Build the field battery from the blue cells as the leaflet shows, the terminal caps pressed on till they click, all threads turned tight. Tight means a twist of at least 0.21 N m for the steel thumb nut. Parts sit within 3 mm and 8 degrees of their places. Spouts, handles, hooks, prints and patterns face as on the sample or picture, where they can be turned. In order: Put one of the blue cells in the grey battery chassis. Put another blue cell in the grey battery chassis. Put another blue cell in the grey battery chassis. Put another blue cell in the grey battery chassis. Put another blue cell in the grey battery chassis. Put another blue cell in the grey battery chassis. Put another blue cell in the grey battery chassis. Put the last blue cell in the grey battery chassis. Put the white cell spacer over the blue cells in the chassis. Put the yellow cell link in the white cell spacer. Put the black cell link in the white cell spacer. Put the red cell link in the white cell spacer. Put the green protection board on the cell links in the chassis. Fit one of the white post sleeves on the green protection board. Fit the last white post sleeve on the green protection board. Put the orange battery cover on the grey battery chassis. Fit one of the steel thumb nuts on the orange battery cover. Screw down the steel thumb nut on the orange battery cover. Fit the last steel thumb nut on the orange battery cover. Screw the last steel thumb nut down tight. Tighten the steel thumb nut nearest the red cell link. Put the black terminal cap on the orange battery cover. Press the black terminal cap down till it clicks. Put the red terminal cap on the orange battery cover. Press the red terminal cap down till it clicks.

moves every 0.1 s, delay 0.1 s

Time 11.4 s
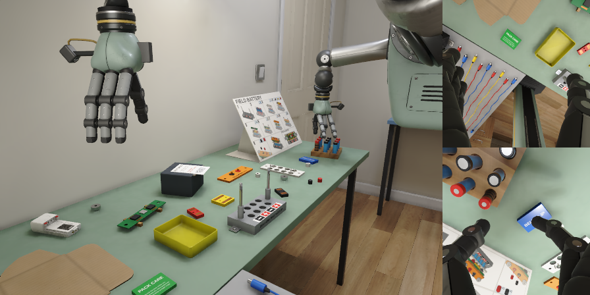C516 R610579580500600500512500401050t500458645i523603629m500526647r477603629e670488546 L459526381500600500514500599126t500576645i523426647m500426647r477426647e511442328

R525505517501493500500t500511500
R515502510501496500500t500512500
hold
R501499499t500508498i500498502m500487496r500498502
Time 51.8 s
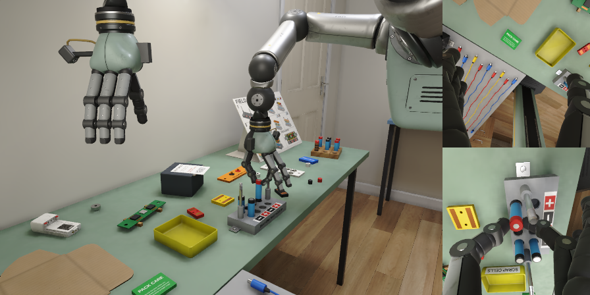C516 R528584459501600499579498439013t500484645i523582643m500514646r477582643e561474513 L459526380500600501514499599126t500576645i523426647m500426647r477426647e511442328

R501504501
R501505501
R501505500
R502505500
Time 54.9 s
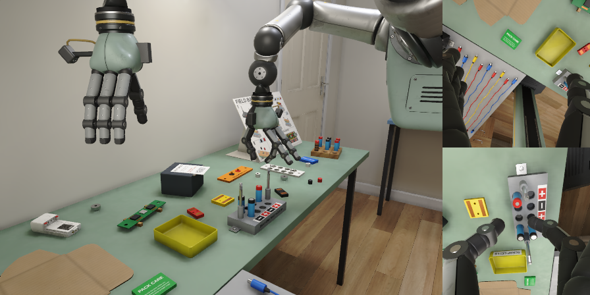C516 R529564461500600499577499436029t500476645i523603629m500522646r477603629e566464517 L459526380500600501514499599126t500576645i523426647m500426647r477426647e511442328

R513460527500505499500e528474519
R517473537500505500500e534475521
R520487544500505500500e537483525
R521499546500505500500e534498527
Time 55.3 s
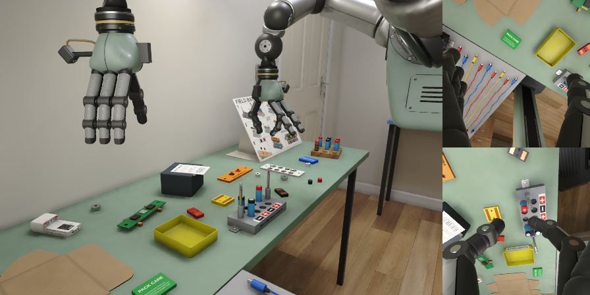C516 R534550472501600499572499431029t500476645i523602629m500522646r477602629e579451525 L459526380500600501514499599126t500576645i523426647m500426647r477426647e511442328

R521507547500505500500e533508528
R521510548500506500500e534510526
R521511548500506500500
R521510547501505500500
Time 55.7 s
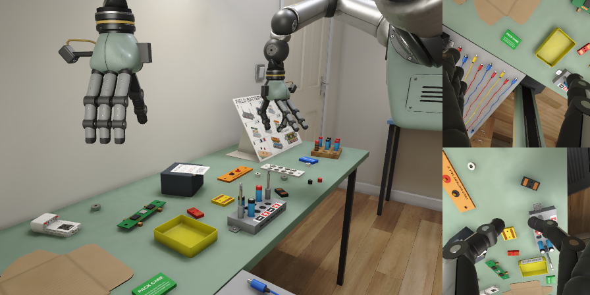C516 R544553495500600498566498425029t500476645i523602629m500522646r477602629e596452538 L459526380500600501514499599126t500576645i523426647m500426647r477426647e511442328

R522510547501505499500
R521510547501505500500
R521510546500505500500e534511513
R521510547500505500500e534512511
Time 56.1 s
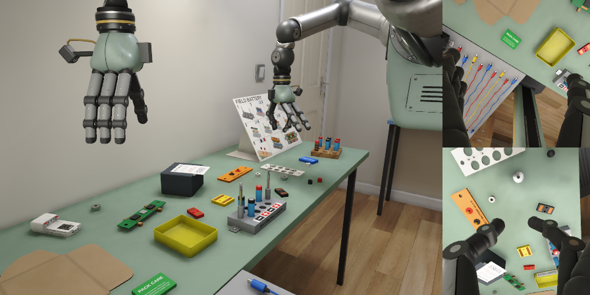C516 R552557513500600499560499420029t500476645i523602629m500522646r477602629e612459547 L459526380500600501514499599126t500576645i523426647m500426647r477426647e511442328

R521510547501505500500e532516510
R522510547501505500500
R521510546501505500500
R521510546501506500500
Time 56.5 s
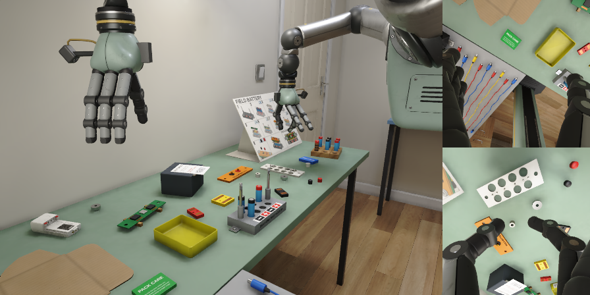C516 R561562534500600498554499416029t500476645i523602629m500522646r477602629e628465551 L459526380500600501514499599126t500576645i523426647m500426647r477426647e511442328

R521510546501506500500
R522509546501505500500
R523510545500505500500e516507500
R525510544500505500500
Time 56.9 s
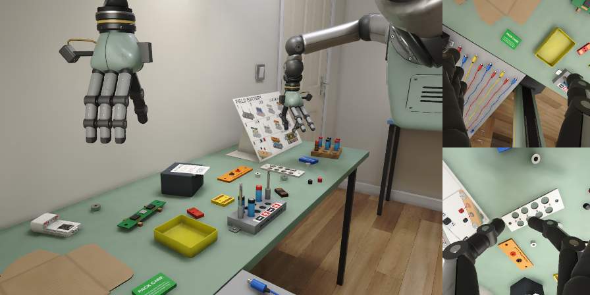C516 R571567557500600499546499411029t500476645i523602629m500522646r477602629e640471553 L459526381500600501514499599126t500576645i523426647m500426647r477426647e511442328

R527509541501505500500
R531510538501505500500
R536510535501505500500
R540510531501505500500e523519498
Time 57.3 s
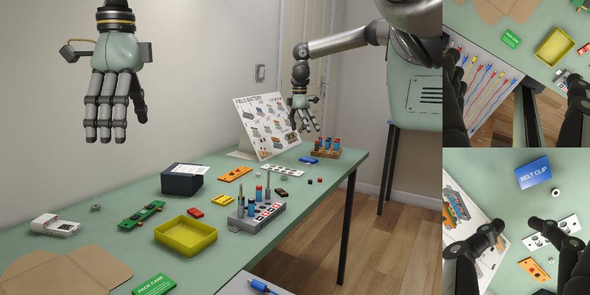C516 R584572576500600499539499408029t500476645i523602629m500522646r477602629e648476552 L459526381500600500514499599126t500576645i523426647m500426647r477426647e511443328

R542509527501505500500
R547509523501506499500
R547508517501506500500
R549508513500505500500
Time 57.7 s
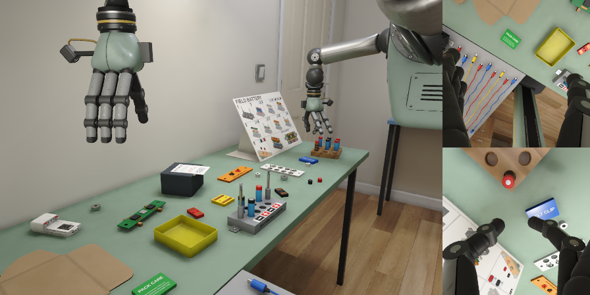C516 R603576587500600499531499405029t500476645i523602629m500522646r477602629e660483550 L459526381500600500514500599126t500576645i523426647m500426647r477426647e511442328

R549508509500505500500
R549507506500505500500
R543505504501504500500e524507488 Le500500502
R534504503501503499500e517500491
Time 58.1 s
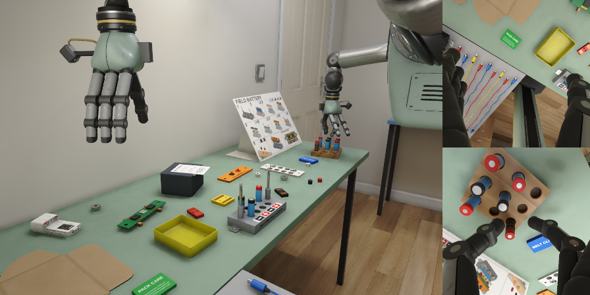C516 R625580591499600499524499403029t500476645i523602629m500522646r477602629e674490544 L459526381500600500514500599126t500576645i523426647m500426647r477426647e511442328

R522502501500502499500e508498496
hold
hold
hold
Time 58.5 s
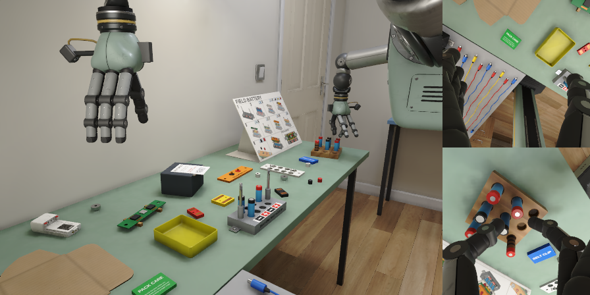C516 R633581592500600499522499402029t500476645i523602629m500522646r477602629e679490541 L459526381500600500514500599126t500576645i523426647m500426647r477426647e511442329

hold
R501499498
R501500498
R501505498501501500500
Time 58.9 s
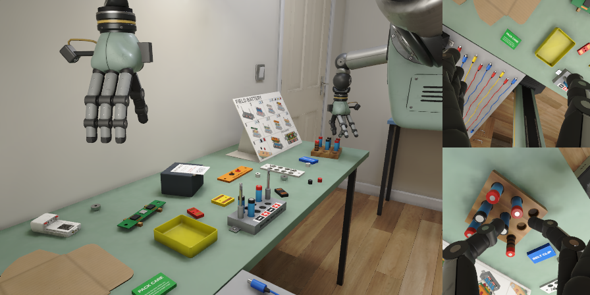C516 R632581592500600499522499402029t500476645i523602629m500522646r477602629e679490541 L459526381500600500514500599126t500576645i523426647m500426647r477426647e511442329

R501511498
R501514499
R501513499
R501510498
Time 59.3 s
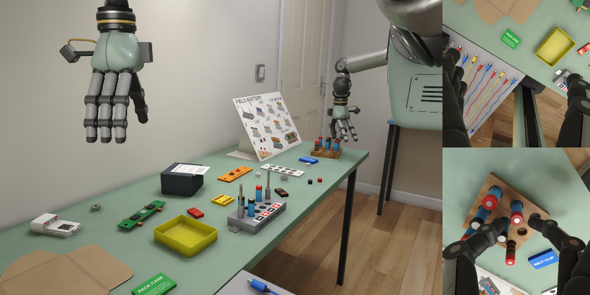C516 R633586592500600500521500402029t500476645i523602629m500522646r477602629e679490541 L459526381500600500514500599126t500576645i523426647m500426647r477426647e511442329

R500505499
R501502499
hold
R501499498501500500500
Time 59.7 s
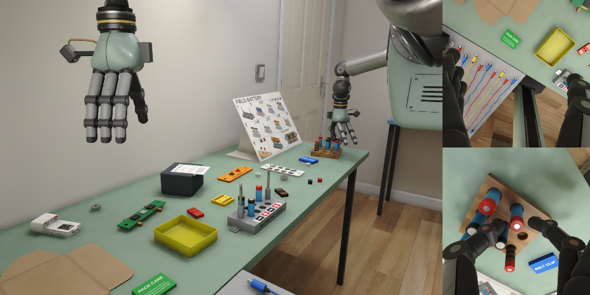C516 R633589592500600500521500402029t500476645i523602629m500522646r477602629e678490541 L459526381500600500514500599126t500576645i523426647m500426647r477426647e511442329

hold
hold
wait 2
R500499498
hold
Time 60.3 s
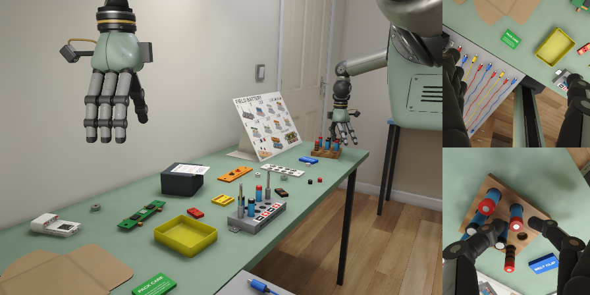C516 R633589592500600501521501402029t500476645i523602629m500522646r477602629e679490541 L459526381500600500514500599126t500576645i523426647m500426647r477426647e511442329

R500498498
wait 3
Rt500503500m500497500
Rt500504500m500495500
Rt500504500
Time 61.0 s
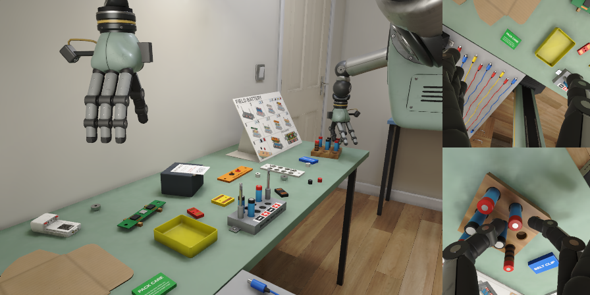C516 R633589591500600501521501402028t500476645i523602629m500522646r477602629e679490541 L459526381500600500514500599126t500576645i523426647m500426647r477426647e511442329

Rt500504500m500495500
Rt500504500m500495500
Rt500504500m500495500
Rt500504500m500495500
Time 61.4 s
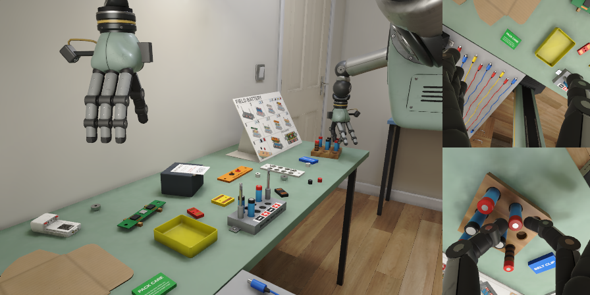C516 R633589591500600501521501402018t500481645i523602629m500516646r477602629e679490541 L459526381500600500514500599126t500576645i523426647m500426647r477426647e511442329

Rt500501500m500497499
Rt500506498i500498502m500490496r500498502
Rt500511496i500495505m500483492r500495505
R500495499t500512495i500494505m500482492r500494505
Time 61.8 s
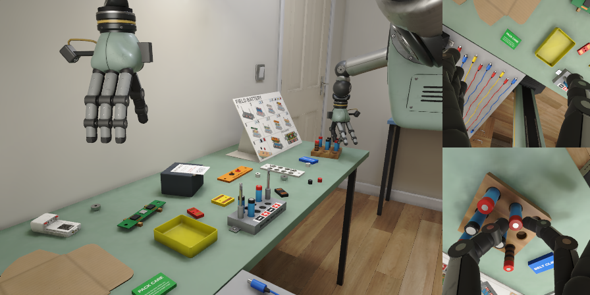C516 R633589591500600501521501402015t500482645i523602630m500515647r477602630e679490541 L459526381500600500514500599126t500576645i523426647m500426647r477426647e511442329

R500487499t500513495i500493506m500481492r500493506
R496483493i500494505r500494505
R489484482i500494505r500494505
R481488471500497500500i500494504r500494504
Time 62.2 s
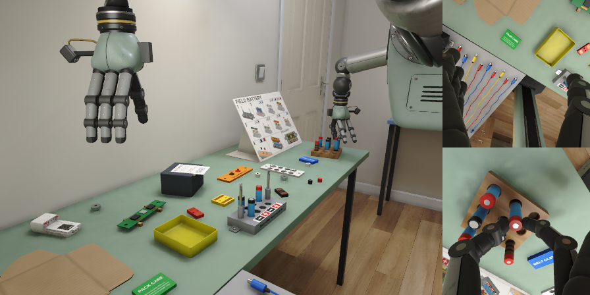C516 R632586591500600501521501402013t500483645i523596635m500514646r477596635e680490540 L459526381500600500514500599126t500576645i523426647m500426647r477426647e511442329

R474492463500493500500e500495501
R471494459500488500500i500497502r500497502e497494503
R470496458499485500500i500496503r500496503
R470496457499483500500
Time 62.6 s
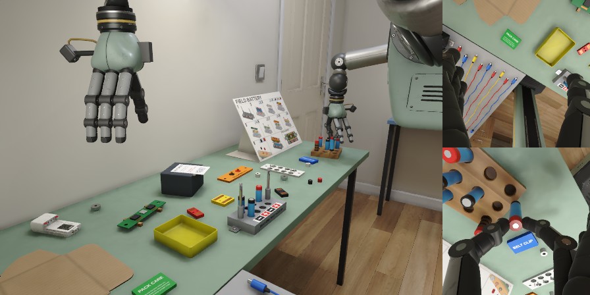C516 R621581576500600501531501405013t500483645i523589640m500514646r477589640e681489540 L459526381500600500514500599126t500576645i523426647m500426647r477426647e511442329

R471496458500482501500i500498501r500498501
R472497457500482501500i500501499r500501499
R472497457499482500500
R471498456499482500500
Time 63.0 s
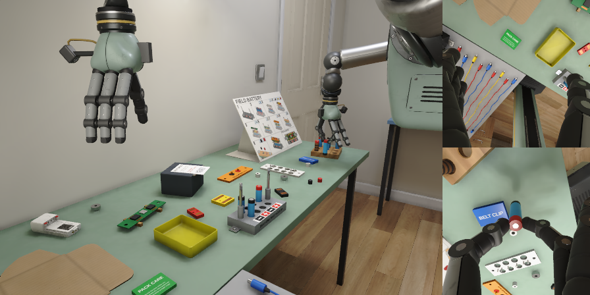C516 R608580557499600501555501417013t500483645i523585643m500514646r477585643e676488543 L459526381500600500514500599126t500576645i523426647m500426647r477426647e511442329

R472498456500483500500
R473498457500483500500
R473499456499482500500e461498514
R473499457499482500500e456496513 Le499498501
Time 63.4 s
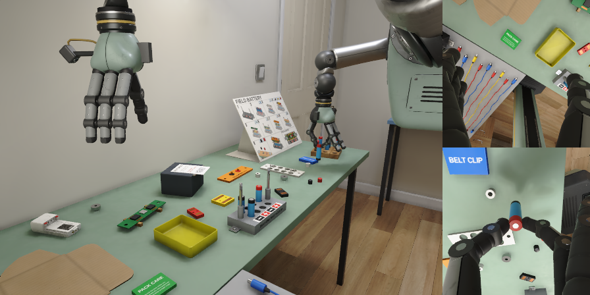C516 R595579538500600501575501434013t500483645i523584643m500514646r477584643e664488549 L459526381500600500514500599126t500576645i523426647m500426647r477426647e511442329

R473499456500482500500e451496511 Le500499502
R474499456500483500500e447496509
R474499455500483500500e441491504
R474498455499482500500e436486499
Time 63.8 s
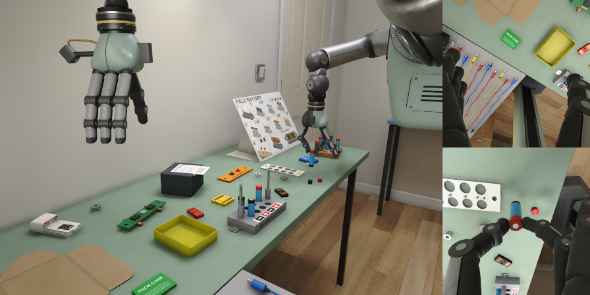C516 R584579521500600500589500454013t500483645i523584643m500514646r477584643e642486554 L459526381500600500514500599126t500576645i523426647m500426647r477426647e511442329

R474498455499482500500e434480494
R475499455500483501500e434484488
R476499455500482501500
R476499454499482500500
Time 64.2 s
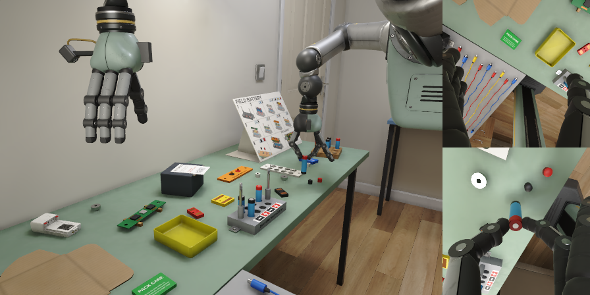C516 R571579499500600500599500483013t500483645i523584643m500514646r477584643e613479551 L459526380500600500514500599126t500576645i523426647m500426647r477426647e511441329

R476499454499482500500
R476498454500483500500e444497469
R476498454500483500500e446485463
R475498456500482500500e452485461
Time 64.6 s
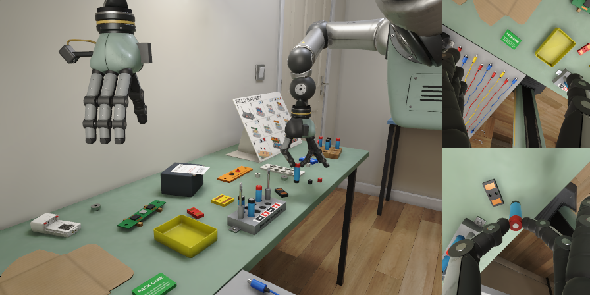C516 R560579479500600500599500510013t500483645i523584643m500514646r477584643e587479540 L459526380500600500514500599126t500576645i523426647m500426647r477426647e511442329

R473499458500482501500e459494461
R469500461499486501500e466500464
R464500468499492500500
R466501477499496500500
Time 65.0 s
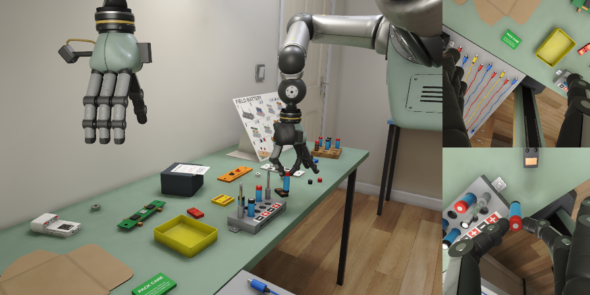C516 R549579463500600500594500533013t500483645i523584643m500514646r477584643e568475523 L459526380500600501514499599126t500576645i523426647m500426647r477426647e511442328

R473503486
R483503493
R494501498500500501500
hold
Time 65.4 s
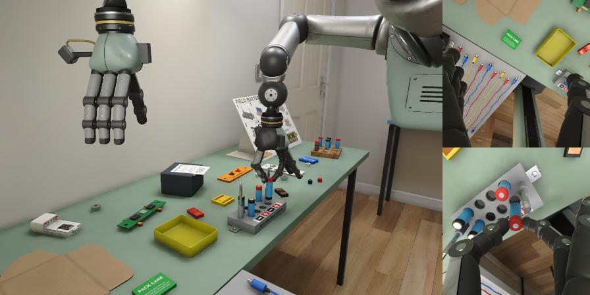C516 R535580454501600499592499538013t500483645i523584643m500514646r477584643e561476514 L458526380500600501514499599126t500576645i523426647m500426647r477426647e511442329

hold
hold
hold
hold
R502500502
